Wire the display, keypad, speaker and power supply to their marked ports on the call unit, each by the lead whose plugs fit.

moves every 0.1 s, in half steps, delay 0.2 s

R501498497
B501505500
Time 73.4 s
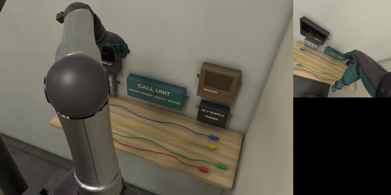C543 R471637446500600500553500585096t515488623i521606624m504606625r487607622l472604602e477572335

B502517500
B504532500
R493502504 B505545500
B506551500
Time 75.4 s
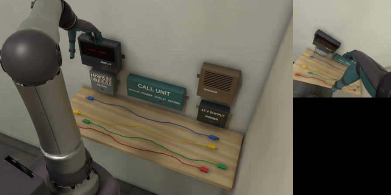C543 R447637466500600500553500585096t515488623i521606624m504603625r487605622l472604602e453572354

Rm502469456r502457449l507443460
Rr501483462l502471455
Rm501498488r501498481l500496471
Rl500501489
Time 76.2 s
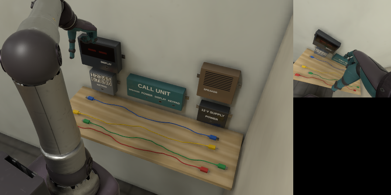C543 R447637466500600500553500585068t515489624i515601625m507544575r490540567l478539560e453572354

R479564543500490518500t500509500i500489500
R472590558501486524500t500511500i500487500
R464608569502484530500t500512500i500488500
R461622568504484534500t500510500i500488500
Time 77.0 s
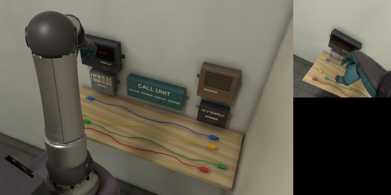C543 R436666483474597499539511591024t515518625i515570625m507544574r490540566l479539560e456574376

R467646493517498532500t500502500i500499500
R469646471518502529500t500503499i500497499
R473644453519504528500t500502500i500502500
R475640441520506525500t500503500i500498500
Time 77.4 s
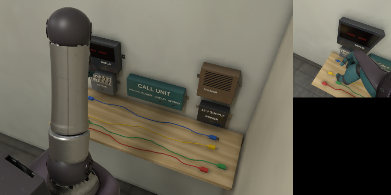C543 R429690485456590505534512593018t515523624i515567625m507544574r490540566l479539559e460580392

R478636432521508523500t500501501i500502501r500500501
R476630438520508521500t500504499i500497499r500501500
R474624450519508519500t499500500i500501500r500500501e487614625
R473610471517506516500t500499500
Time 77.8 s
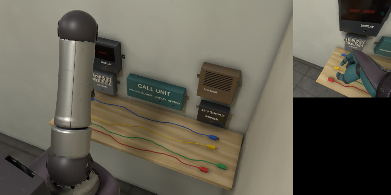C543 R424714476444581516536506593015t515526625i515567625m507544574r490540566l478539559e461589409

R470596486514504513500
R476570497509504509500t500499500
R482550500507502505500
R491526500
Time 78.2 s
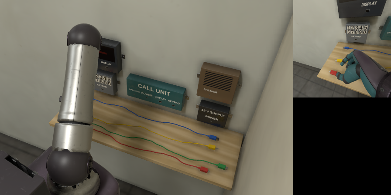C543 R419733472437574525539501592015t515526624i515568625m507544574r490540566l478539559e459608428

R495512498
R499502498501500502500
hold
hold
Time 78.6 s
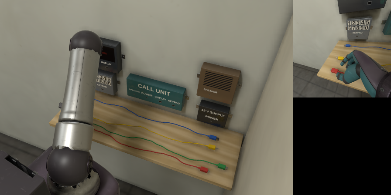C543 R417738473436572527539500592015t515525624i515568625m507544574r490540566l478539559e458617434

hold
hold
hold
R501496497
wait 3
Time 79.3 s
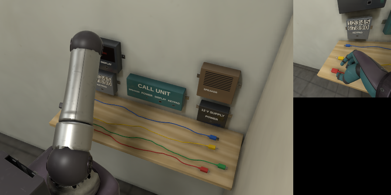C543 R417738473436572527539500592015t515525624i515568625m507544574r490540566l478539559e458617434

R496504500
R488510504
R480522509
R473530512
R474534511
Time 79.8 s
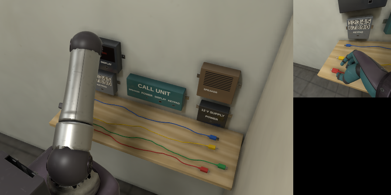C543 R416739473436572527539500592015t515525624i515568625m507544574r490540566l478539559e458618435

R477532508t500501500
R486526503t500505499i500496499m500500499r500501499
R492518502t500501500i500501500m499500500
R497510499t500505499i500496499m500500499r500500499
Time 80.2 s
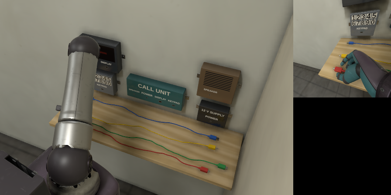C543 R412744475436572527539500592015t515526624i515568625m507544574r490540566l478539559e455623438

R499504498t500509498i501492498m500500497r500500497l501501498
Rt500513497i501487497
Rm500500497r500500497l501501497
Rt499509498i501491498m500500497r500500497
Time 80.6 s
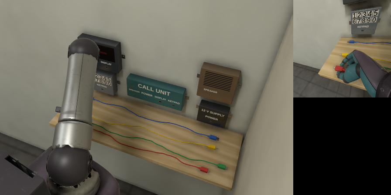C543 R411746476436572527539500592006t517532623i516562624m506544572r490540564l479539558e454626439

Rt499510497m500500497l500500498
Ri501491497m500500497r500500497l500500498
Rt499511497i501490497m500500497l500500498
Rm500500497r500501497l500501498
hold
Rm500501497r500501498l500501498
hold
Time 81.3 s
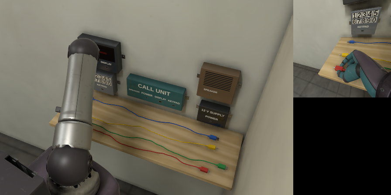C543 R411746476436571528539500592004t517533623i516560624m507544566r490540559l479540554e454626439

R501498497r499501498l500501498
R500492496
R504476495499506498500
R512458496499514498500t500509498i501492498r500501500
R529442496501526497500t500504499i501496499
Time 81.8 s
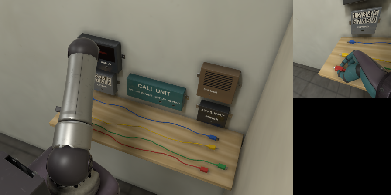C543 R411746476436572527539500592004t516533623i516561624m507545563r490542556l478542551e454626439

R554438494501540497500t500502499i500497499m500500501l500499501
R582440493501552497500r500500501e489438465
R612450493498562496500t501505499i501495499
R632460494498566496500t501507498i501494498l501500500
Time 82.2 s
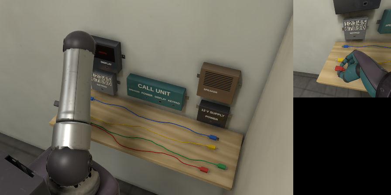C543 R417737476442573538554499584006t515532624i516561625m507545563r490543556l478542551e452617435

R645466496500570496500t501508498i501492498r500501499
R648470497500570496500t501509498i501491497m500500499
R648470497500570496500t501510497i502490497
R648470497500570496500t501511497i502489496
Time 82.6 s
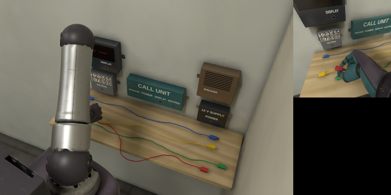C543 R440730476462574556582499558005t516533623i516561625m507545564r490543557l478541551e453609429

R649470496500572496500t501512496i502488496
R648470499500572496500
R648470501500570496500
R639476506500568496500
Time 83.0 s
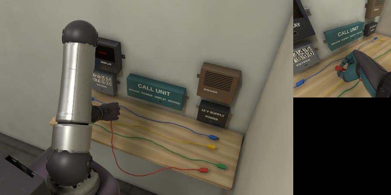C543 R466725476489575566598497521004t516534624i516560624m507545563r490543556l478541551e457604425

R626482515498566496500
R602490525498558496500
R577498534498548496500
R552504534499536498500t501509497i501490497l500501499
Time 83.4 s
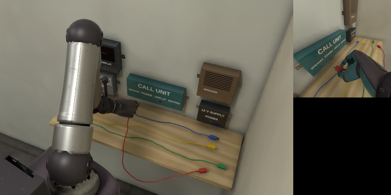C543 R490721478517575564598494481004t516534623i516561624m507545563r490543556l478541551e460602424

R530506527499524498500t501505499i501494499
R514506518499514498500t501503499i501496499m500500501l500500501
R507504510501508497500r500499501
Rm500500502
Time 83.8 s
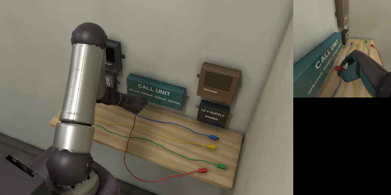C543 R499722484530575559592493462005t516533624i516561625m507545563r490543556l478542551e463606427

Rt500505499i500495499r500499501
hold
hold
hold
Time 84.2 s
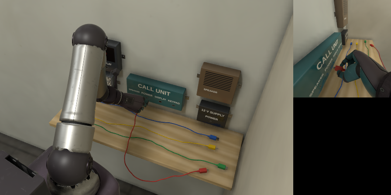C543 R500722485532574558591492459005t516533624i516561625m507545564r490542557l478542552e462608428

hold
R503502505499502503500
R507506512497504504500
R508506516
R507504512496502502500
R505500509
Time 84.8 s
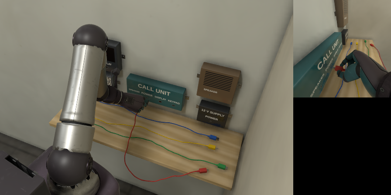C543 R500723486532575558591493459005t516533624i515561625m507545564r490542557l478542552e463609429

R504498507
R505498504
R505498504
hold
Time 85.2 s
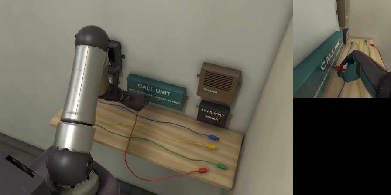C543 R501724488532576556590493458005t516533624i515561625m507545564r490542557l478542552e464610429

Rt501505499i501493498
Rt502507498i501492497
Rt502508498i501490497m500500499r500501499
Rt502510498i502490497l500500499
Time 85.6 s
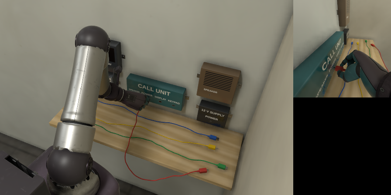C543 R501724489532576556590493458005t515533624i515561625m507545564r490542557l478542552e464610429

Rt502512497i502489496
Rt502513496i502487496m500500499
hold
hold
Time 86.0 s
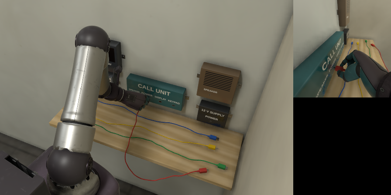C543 R501724489532576556590493458004t516533624i516560625m507545564r490543557l478542551e464610429

R502500504t503520493i503480492l501500500
R503500505503502501500t504526489i505474488
R503500510i505473487
R504500512504504503500t505527488
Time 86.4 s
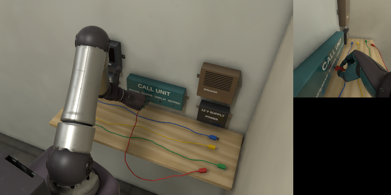C543 R501724489532576556590493458004t516534624i516560625m507545563r490543556l478542551e464610429

R505500513t505527489i505472487
R504502516502504504500t505526489
R505500518
R506500520
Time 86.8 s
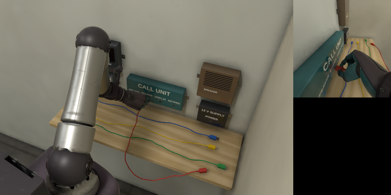C543 R501724490532576556590494456003t515535624i516560625m507545563r490543556l478542551e465611430

R506502520503500501500
R504504516
R506504515
R507502514
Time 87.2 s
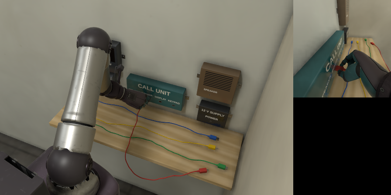C543 R502724491533576556589495455002t515535623i516560625m507545563r490543556l478542551e465612430

R508500516t504526488i505472487
R508498516
R507500517
R505500518
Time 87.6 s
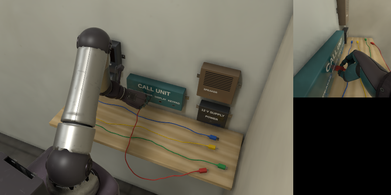C543 R502724491533576556589495454002t514535623i516561625m507545563r490543556l478542551e465612430

hold
hold
hold
R502500508501496497500
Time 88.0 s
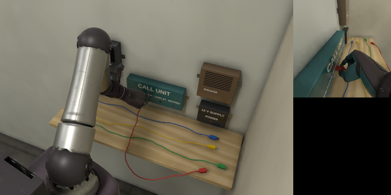C543 R502724492533576556589496454002t512536622i515561625m507545563r490543556l478542551e465612430

R501500502500494496500
R501500497498492496500
R500500496498492496500t505522491i505474489r499500499
Rt504518494i504478492
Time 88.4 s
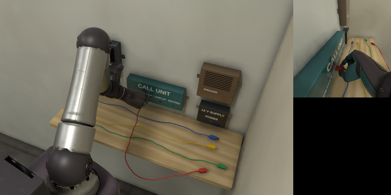C543 R502724492533576556589494455002t512536623i515562625m507545563r490543556l478542551e465612430

Rt502513496i502485495
Rt501505499i501495499r501500500
Rt499500500i500501500
R500500500t500498500i500503500
Rt500496499i500504499
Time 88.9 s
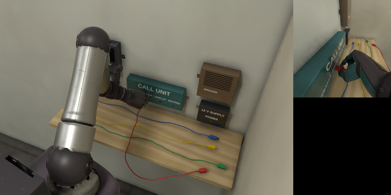C543 R502724491532576556590493458004t513535623i515562626m507545563r490543556l478542551e465611430

Rt501491500i500506499m500501503r499500503l500500503
R501498497i500505500m500499506r499499504l500499503
Rt502495501i500502500m499500506r500498507l501498506
Rm499500506r500498505l500499503
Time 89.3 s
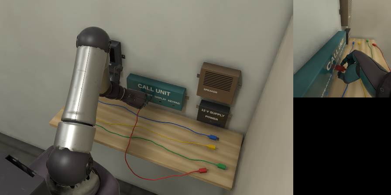C543 R502724492532576556591493458013t513529623i515568625m507545564r490543558l478541553e465612430

Ri500499500m500500505r500500503l500500503
Rm500499504r500500502l500500502
Rm500499503r500500502
hold
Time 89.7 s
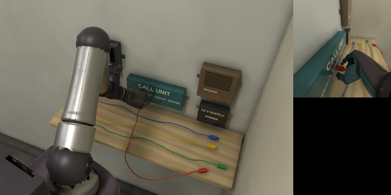C543 R502724492532576556591493458016t515525624i515569625m506544573r490541564l478540557e464612430

Rr500499501l500500501
hold
R500496496
R498492492l501499501
R492484484500496500500
R487474475500490500500
R472468468501480502500
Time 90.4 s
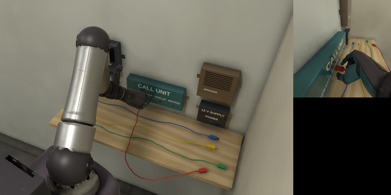C543 R502723491532576556591493458016t515525624i515569625m506543574r490540566l478540559e464611430

R455466463501468502500
R433472467502454504500
R413484476502440504500
R393496486503432505500
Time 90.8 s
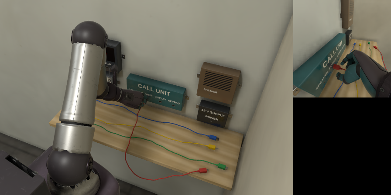C543 R496718486524576560595493471016t515525624i515569625m506543574r490540566l479539560e463605425

R380508495501428506500
R374512501501426506500
R373516504503426505500
R372516506503424505500
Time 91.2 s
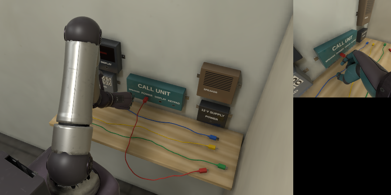C543 R477718485497576565599496509016t515526624i515569625m506543574r490540566l479539560e460599420

R372516506503424505500
R375518507503424505500
R378520508503426505500
R387530512503428505500
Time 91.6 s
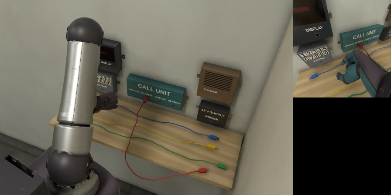C543 R454721486467575558586498551016t515526624i515569625m506543574r490540566l479539560e461600421

R402542516503430505500
R422556514501436506500
R444562514503444505500
R464556512502456504500
